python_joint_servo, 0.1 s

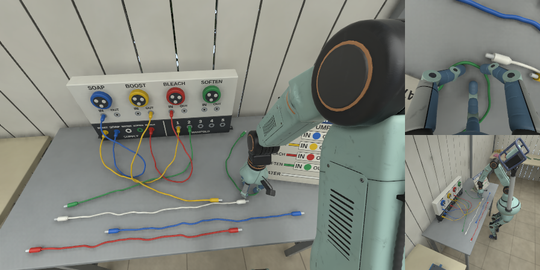R joints 1 24 127 0 28 -76, 334 -6 16, -11 0 -99, 25 97 -3, 30, tips 0 -23 147, 21 11 147, -18 12 146. Torso joints 278. Base. Head -6 49. Camera 50 202 676, 66 -7 -75, -10 -99 0
arm.servo_j([0.016, 0.410, 2.224, -0.003, 0.486, -1.333])
arm.gripper.move(0.030)
arm.move_thumb(0.000, -0.023, 0.147)
arm.move_index(0.021, 0.011, 0.147)
arm.move_middle(-0.018, 0.012, 0.146)
torso.move(0.278)
base.move(0.000, 0.000, 0.000)
head.move(-0.102, 0.851)

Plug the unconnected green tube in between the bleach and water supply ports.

arm.servo_j([0.057, 0.376, 2.326, -0.011, 0.450, -1.371])
arm.move_index(0.019, 0.011, 0.147)
arm.move_middle(-0.020, 0.013, 0.147)
